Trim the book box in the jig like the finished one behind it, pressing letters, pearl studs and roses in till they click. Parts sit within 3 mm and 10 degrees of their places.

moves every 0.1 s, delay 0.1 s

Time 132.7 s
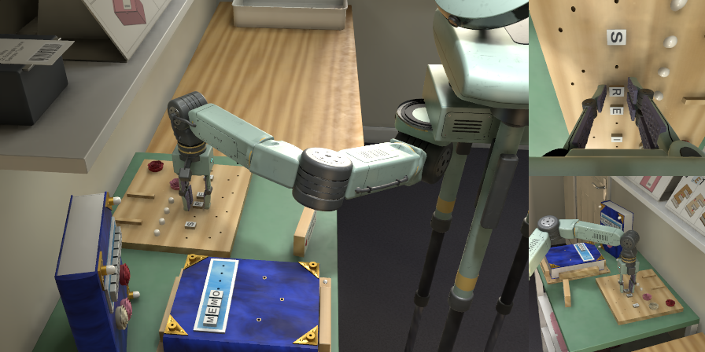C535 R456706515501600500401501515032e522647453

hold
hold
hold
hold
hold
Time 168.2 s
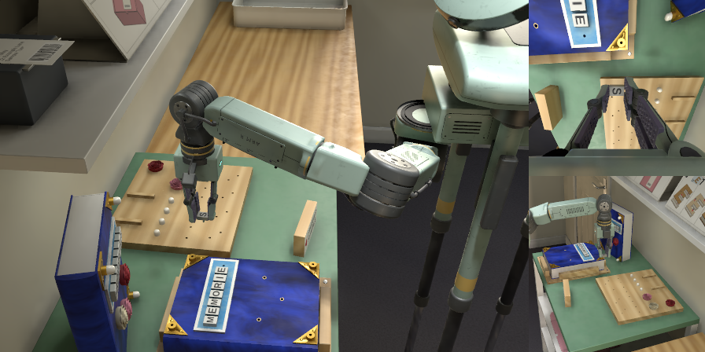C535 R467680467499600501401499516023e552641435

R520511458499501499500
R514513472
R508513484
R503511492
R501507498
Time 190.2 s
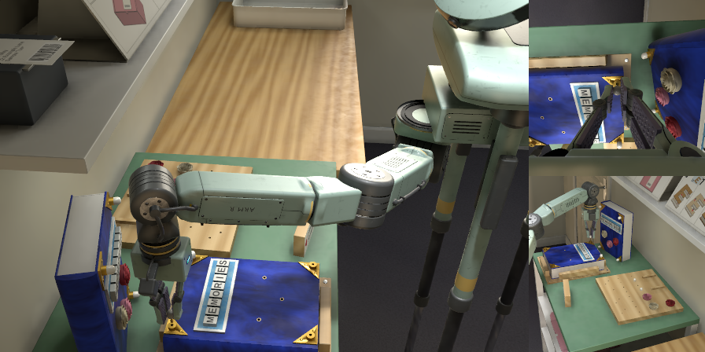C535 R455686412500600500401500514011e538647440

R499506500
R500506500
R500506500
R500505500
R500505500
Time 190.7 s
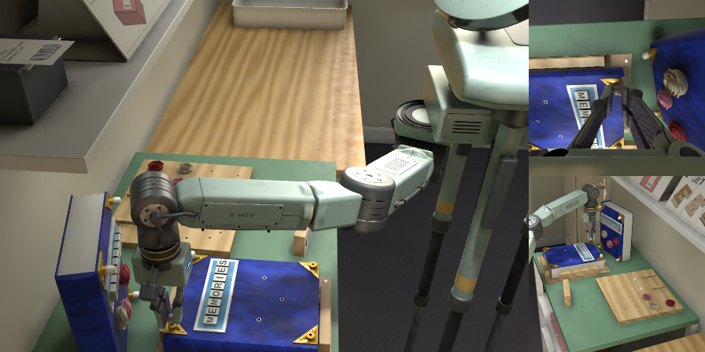C535 R455689412500600500401500514011e539648439

R500506500
R500505500
R500500500
hold
hold
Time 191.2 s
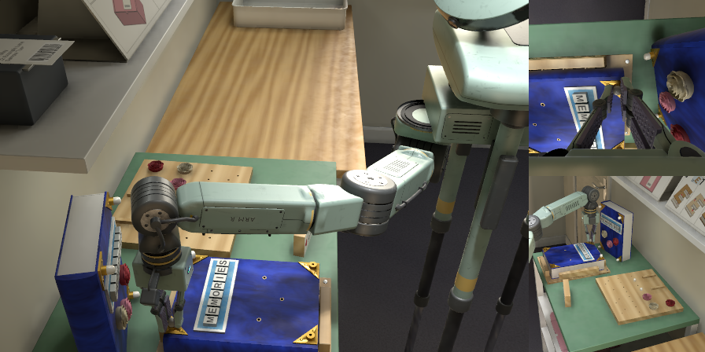C535 R455690412500600500401500514011e539649439

hold
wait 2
R500507500
R500513500
R500514500
R499515501
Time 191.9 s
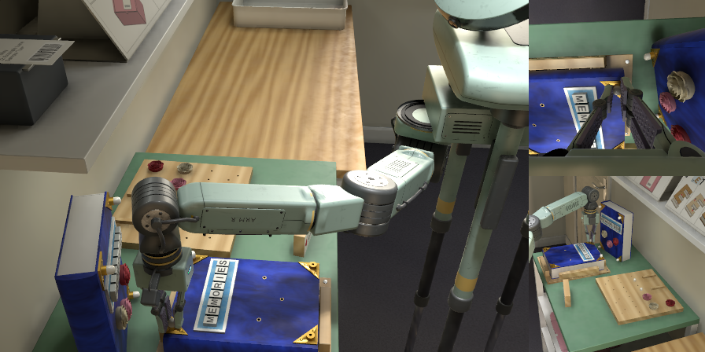C535 R455691412499600500401499514011e540649438

hold
R499514500
R499507500
R499500500
R499498501
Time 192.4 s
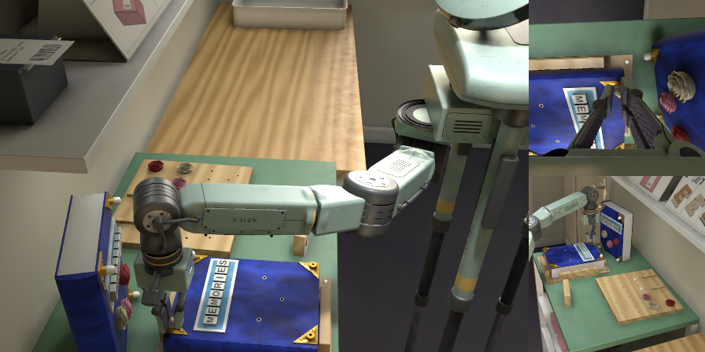C535 R455691412500600500401500514011e539649439

hold
hold
R500500500500500500500
hold
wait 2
R500500500500500500512
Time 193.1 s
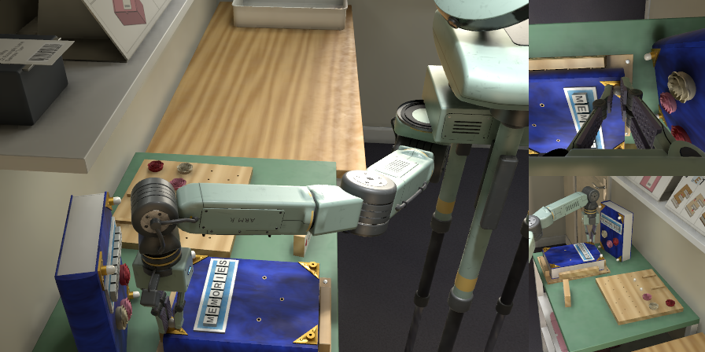C535 R455691412500600500401500514011e539649439

hold
hold
hold
hold
hold
R500488501
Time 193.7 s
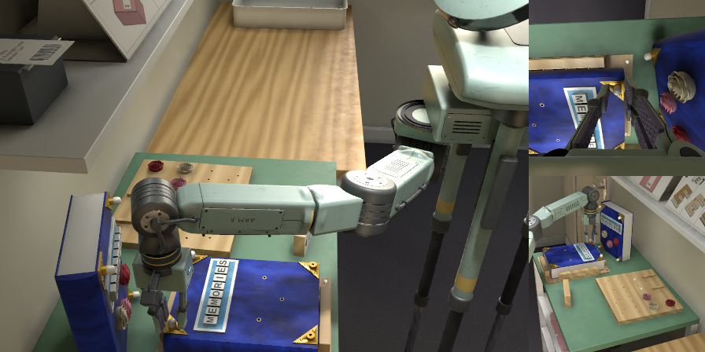C535 R455691412500600500401500514023e539649439

R499478505500501500503
R498479524
R498488545500503500500
R497496559500504500500
R496498565501505500500
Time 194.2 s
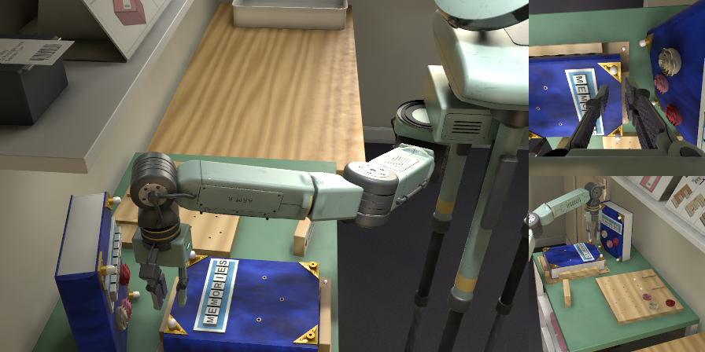C535 R455684425500600499401500517026e541644439

R494500570501505500500
R492500569501506500500
R488500568501506500500
R485500567501506500500
R481501568501506500500
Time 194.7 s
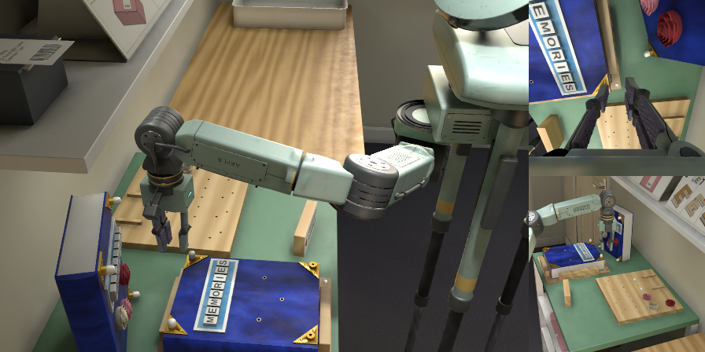C535 R450683460500600500404500527026e536642444

R478502566500506500500
R476508563500506500500
R476515560500506500500
R482526545501504500500
R487533531501503500500
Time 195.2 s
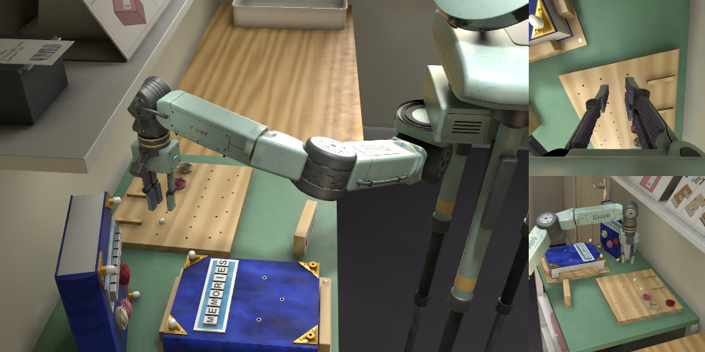C535 R439688494500600499407500537026e519644459

R494530515
R497523507500501501500
R499515501500501501500
R500508500
hold
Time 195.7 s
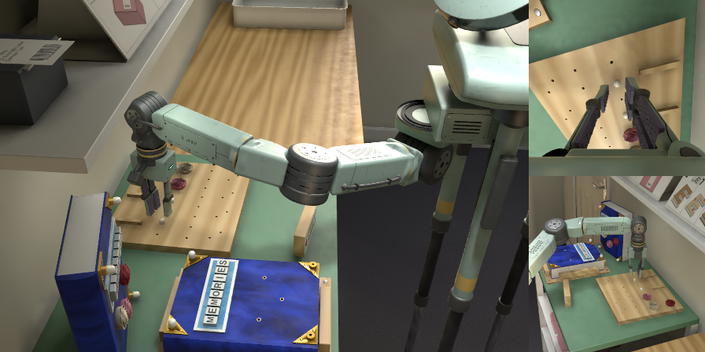C535 R436700500500600500408500539026e517649459

R500501500
R500501499
hold
hold
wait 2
R500507500
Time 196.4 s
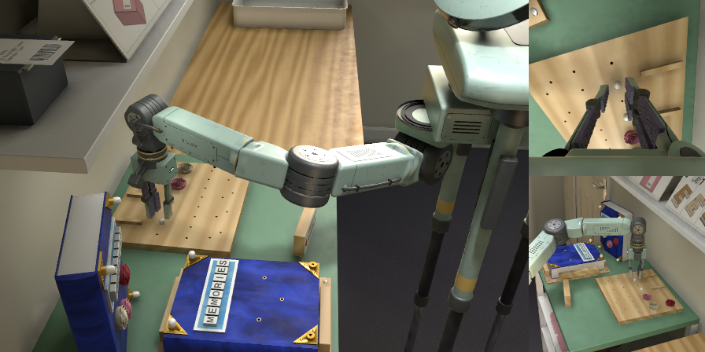C535 R437701500500600500408500539026e517649459

R499513500
R499514500
R500510500e499508498
R500506500
R500503500
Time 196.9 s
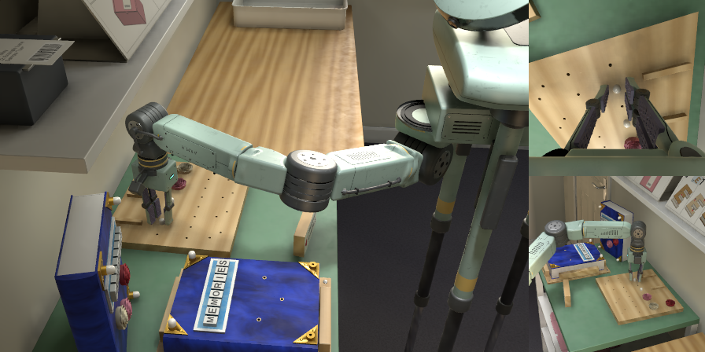C535 R436706500500600500408500539026e516653458

hold
R500500500500500500474
hold
hold
hold
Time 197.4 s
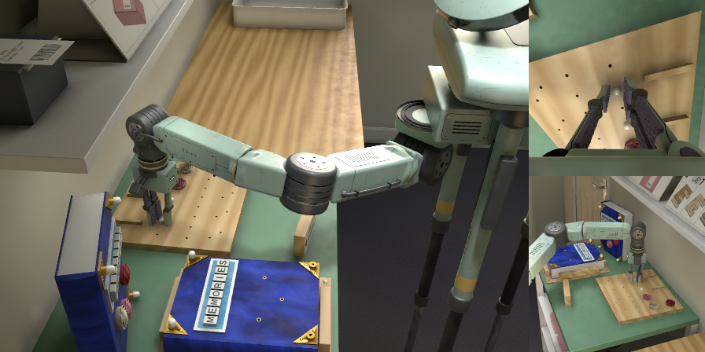C535 R436707500500600500408500539012e516653458

hold
hold
hold
hold
hold
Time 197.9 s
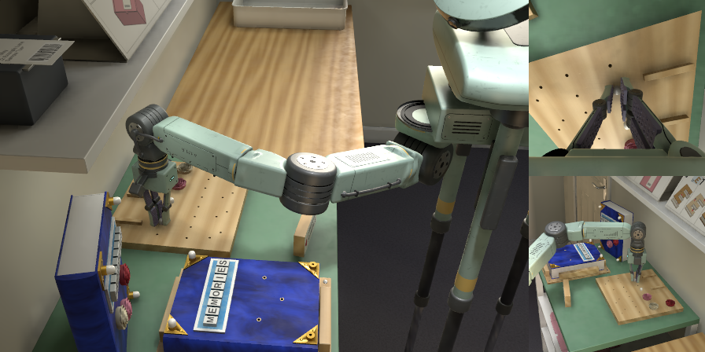C535 R436707500500600500408500539011e516653458

hold
R500489500
R501477499
R502461498
R505451494
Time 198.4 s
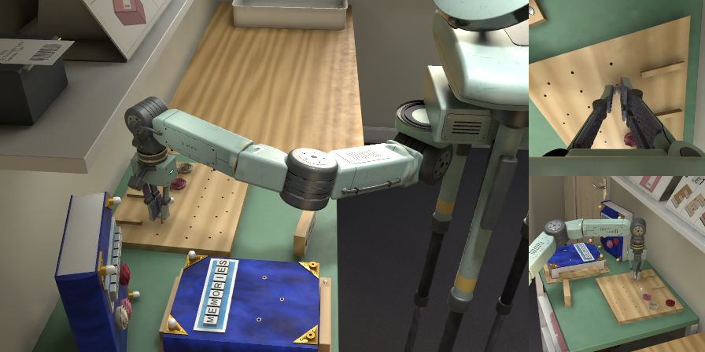C535 R437695499500600500408500539011e517648459

R515449483
R526457470
R535471459
R540486452
R543496449
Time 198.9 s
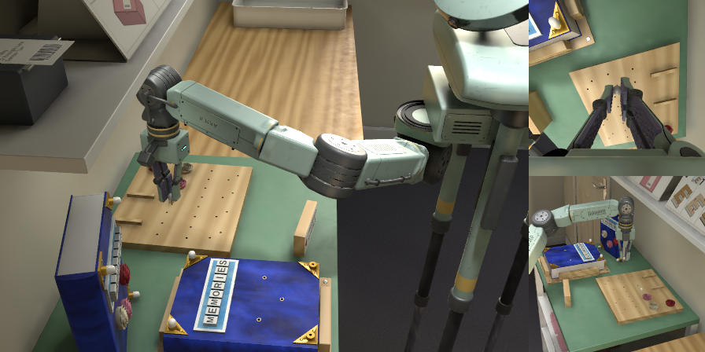C535 R453679480499600500408499539011e532639448

R543499450
R544501450e547506470
R544501449
R543502448
R543501449
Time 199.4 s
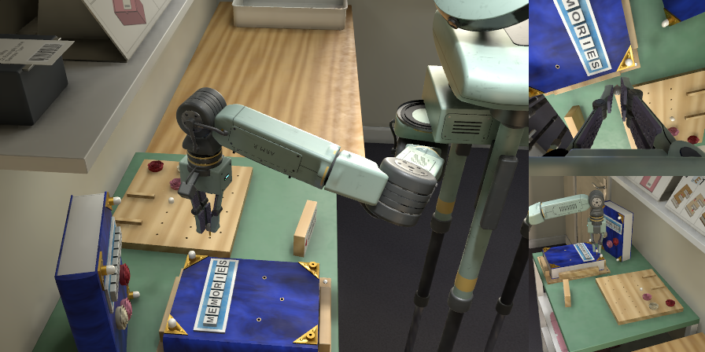C535 R473678456499600500408499539011e558641433

R544501449
R544501449500500499500
R542500450
R543500449e544497498
R543501449e543494502
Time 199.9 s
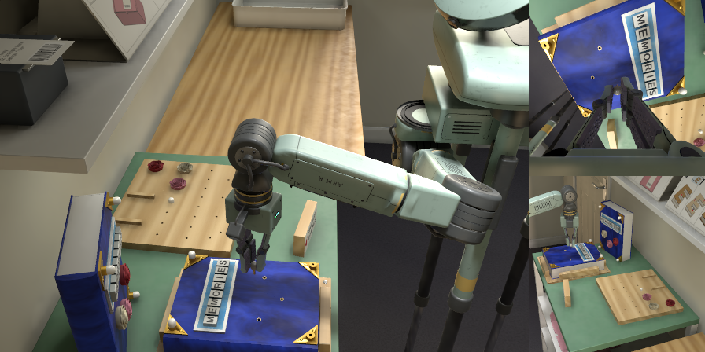C535 R496679429500600500408499540011e583644428

R543502450
R538505456
R530507464
R522511474
R513511485
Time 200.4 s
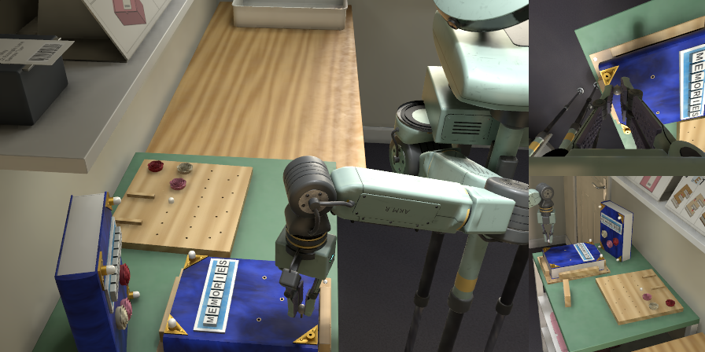C535 R514682408499600501408499539011e598646428

R506509493
R502506497
R500504499
hold
R500501500
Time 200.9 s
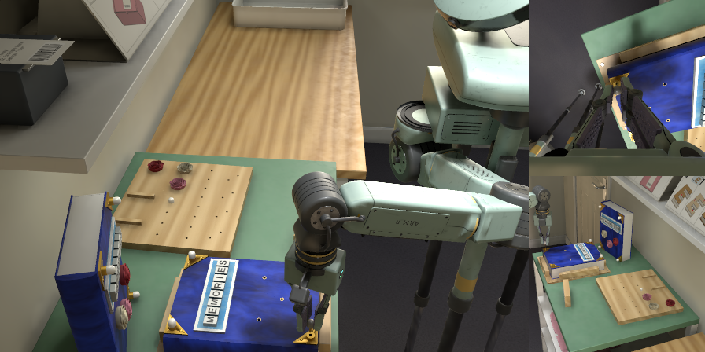C535 R516685406500600500408500539011e600648428

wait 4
R500501501
R501503501
R501505501
R501506500e503498501
R500506500e502493502
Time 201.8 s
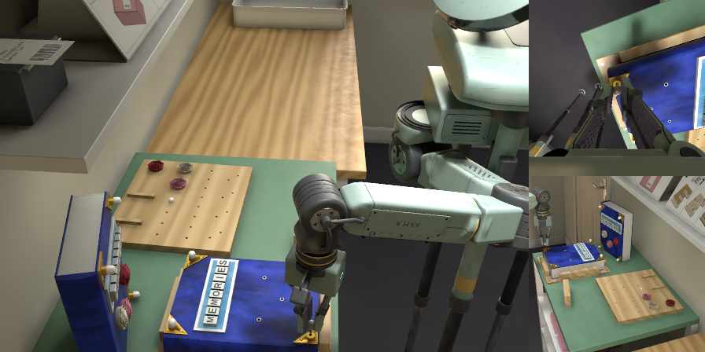C535 R516686406500600500408500539011e601648428

R500506500e502492503
R500506500e501495502
R500505500
R500505500
R500506500
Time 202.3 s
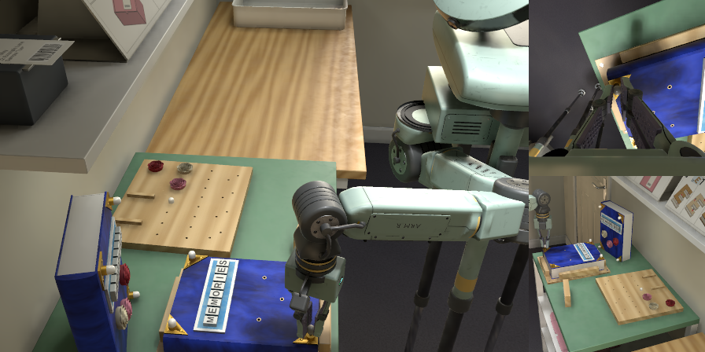C535 R516689406500600500408500539011e602646429

R500506501
R500503501
R500500500
hold
hold
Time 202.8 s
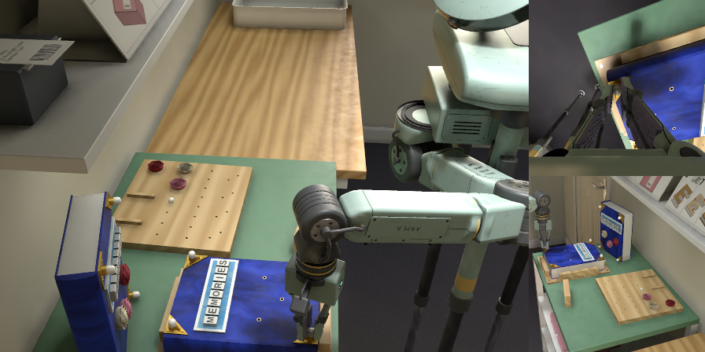C535 R516690406500600500408500539011e602647429

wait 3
R500505501
R500509501
R500512501
R500514501501500499500
R500514501
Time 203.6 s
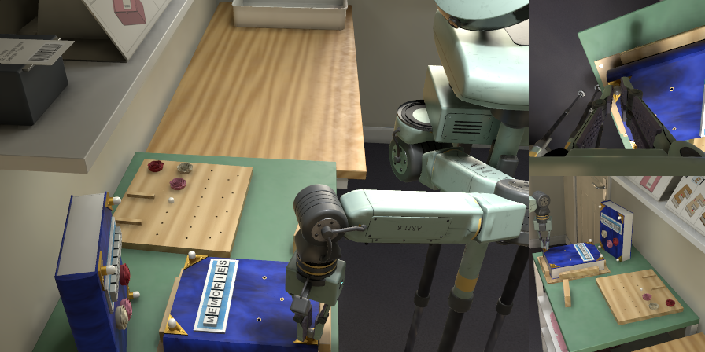C535 R516691406499600499408500539011e602647429

R500512501
R500506501
R500500501
R500499501
hold
hold
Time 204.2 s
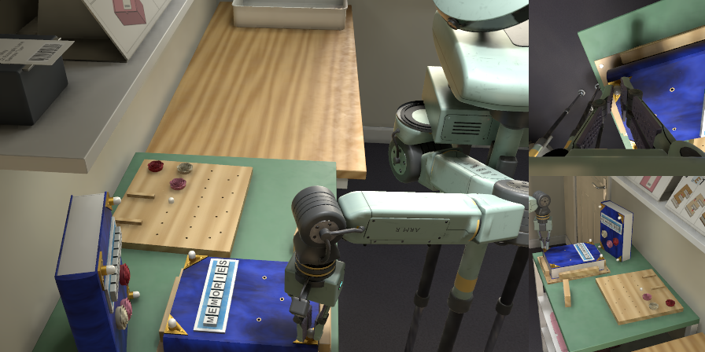C535 R516691406500600500408500539011e602647429

R500500500
hold
hold
hold
R500500500500500500512
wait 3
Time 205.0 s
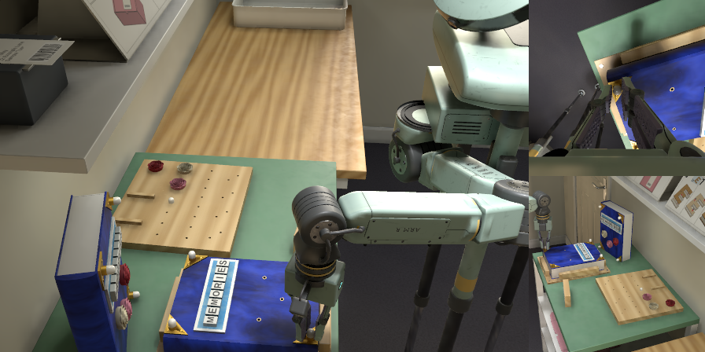C535 R516691406500600500408500539023e602647429

hold
hold
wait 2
R500489501
R498479505500500500503
R487480521
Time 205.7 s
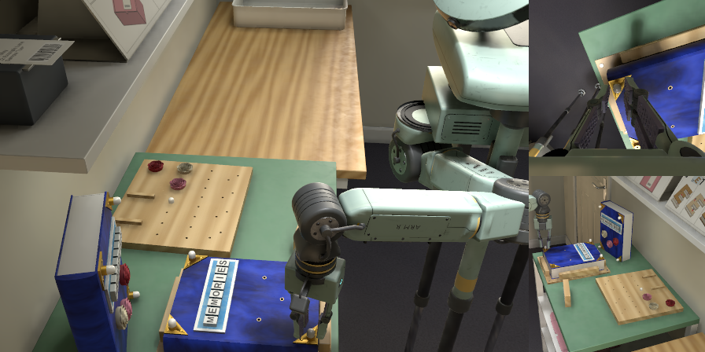C535 R516686407500600500408500539024e601644429

R474489538
R465495550
R462498555
R461500557
R460501559e459501499
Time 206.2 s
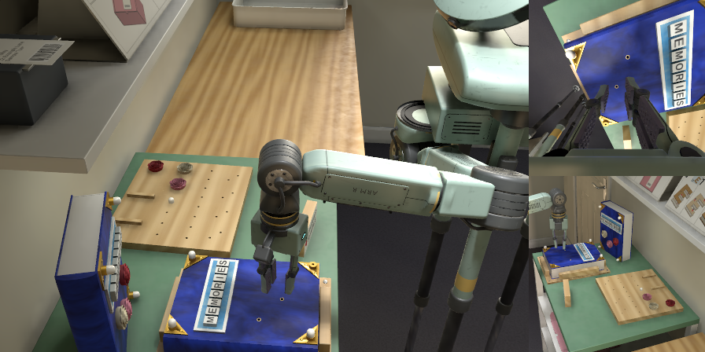C535 R496683435500600500408501539027e587639430

R461501558e454508499
R461500558e452503504
R460500558
R460499559
R461500557
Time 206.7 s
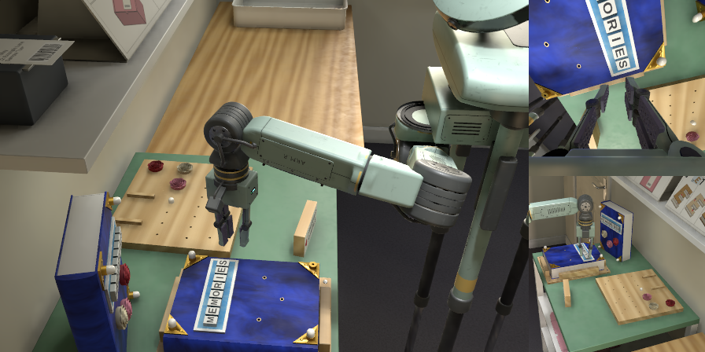C535 R478683463501600500408501539027e561638434

R460500558
R460500558
R461500558
R460500559
R460502557
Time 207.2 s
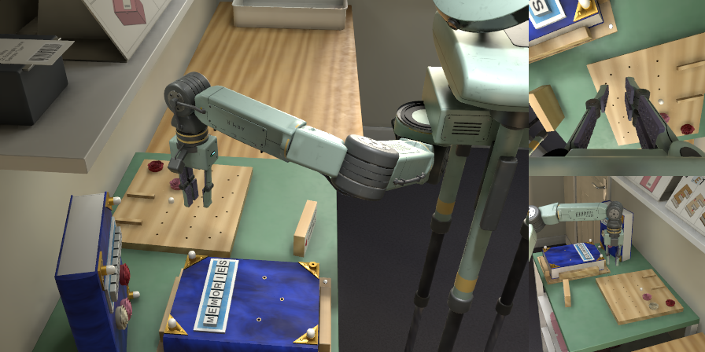C535 R455683497501600500408501539027e534635450

R461508556
R464516553
R471526541
R481533525
R490530511
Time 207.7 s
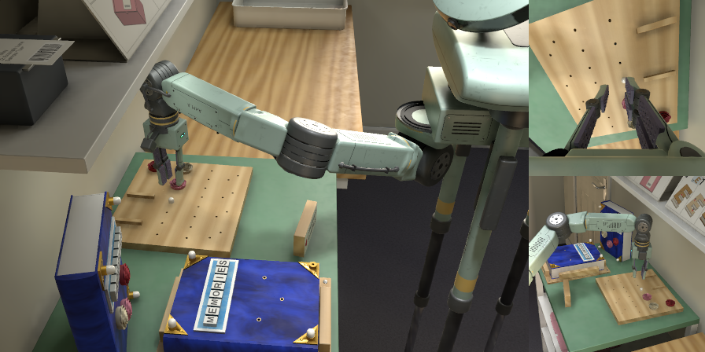C535 R441693519501600500408501539027e514640468

R496523504
R499515501
R499509500
hold
R500501499
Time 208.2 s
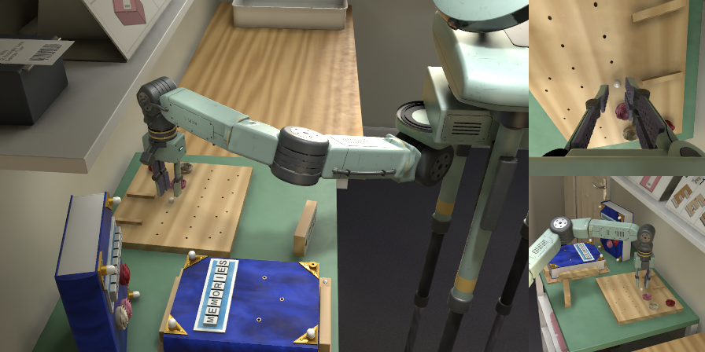C535 R439701520501600500408501539027e513644468

hold
hold
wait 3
R500507500
R499514500
R499515499
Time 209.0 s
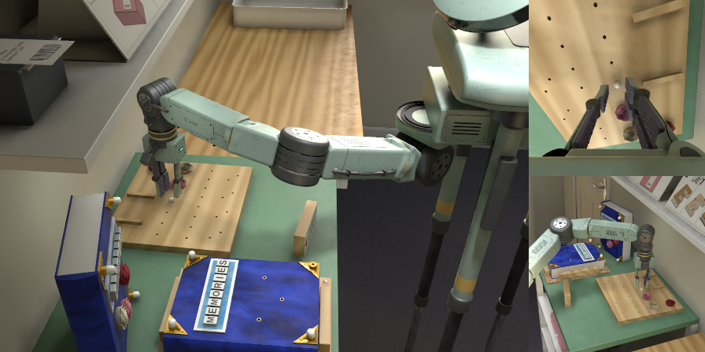C535 R439703520501600500408500539027e513645467

R500511500
R500506500
R500503500
hold
R500500500500500501473
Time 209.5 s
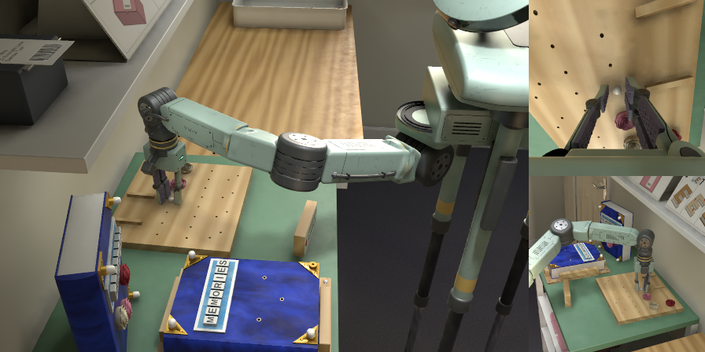C535 R439707520500600500408500539027e512646467

hold
R500500500500500500500
hold
hold
hold
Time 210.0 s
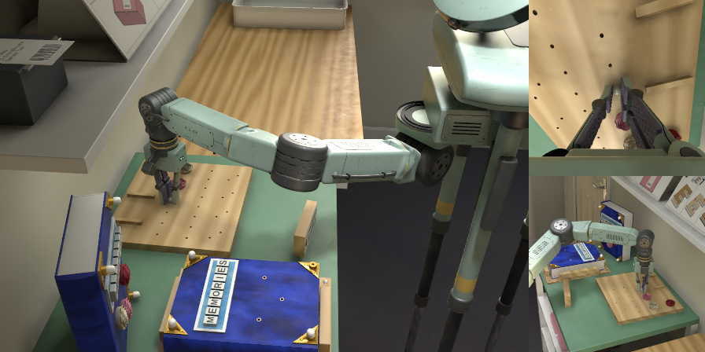C535 R439707520500600500408500539012e512646467

hold
hold
hold
hold
R500489500
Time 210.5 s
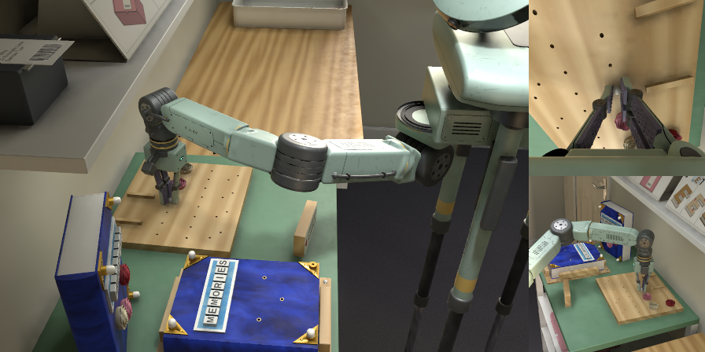C535 R439707520500600500408500539012e512646467

R501476499
R502460498e504486503
R505451495
R517450486
R530457475
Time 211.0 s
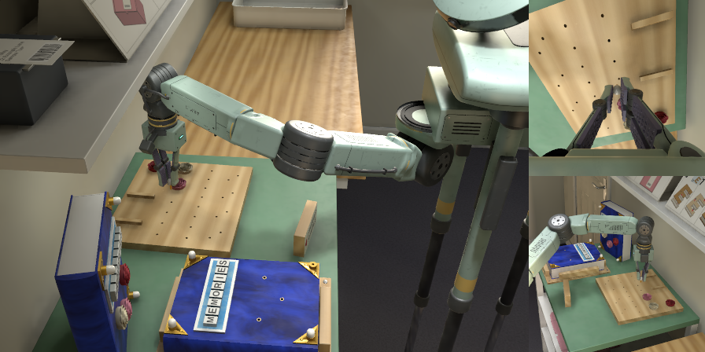C535 R442687517500600500408500539012e516638466

R541471465e532495463
R546485459e537505456
R549496456e544505456
R551500456e550502460
R550501458e551504465
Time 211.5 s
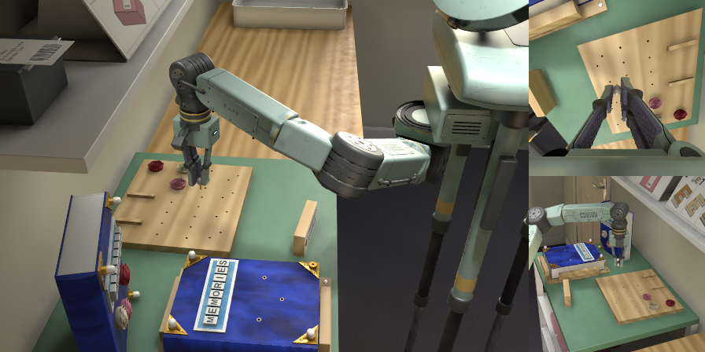C535 R466678496499600500408499539012e538637445

R550501457e553506468
R549501457
R550501457e560503478
R551502457e561504483
R550501457
